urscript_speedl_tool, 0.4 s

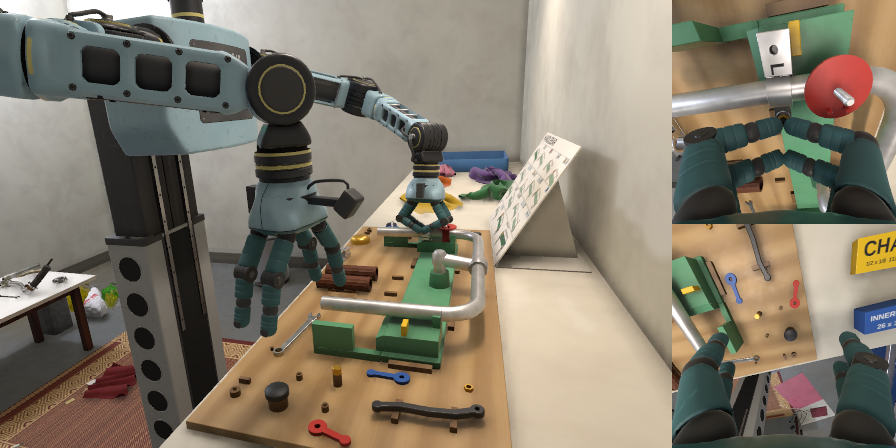R -59 199 438, -1 100 0, -54 0 -84, 112, tips 19 -66 131, 19 66 131, -19 66 131, -19 -66 131. L 184 290 913, -6 99 -11, 89 1 -46, 0, tips 19 8 109, 19 -9 109, -19 -7 109, -19 7 109. Base. Camera 364, -2 26 96, 100 6 0

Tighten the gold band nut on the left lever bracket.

speedl(in_tool([0.000, 0.000, 0.000, 0.00, 0.00, 0.00]), a=5) # right
rq_move(0) # right
set_thumb([0.000, 0.000, 0.000]) # right
set_index([0.000, 0.000, 0.000]) # right
set_middle([0.000, 0.000, 0.000]) # right
set_ring([0.000, 0.000, 0.000]) # right
speedl(in_tool([0.016, -0.034, -0.002, 0.25, 0.01, 2.05]), a=5) # left
rq_move(255) # left
set_thumb([0.000, -0.004, -0.004]) # left
set_index([0.000, 0.011, -0.006]) # left
set_middle([0.000, 0.009, -0.008]) # left
set_ring([0.000, -0.008, -0.007]) # left
set_base([0.000, 0.000, 0.000])
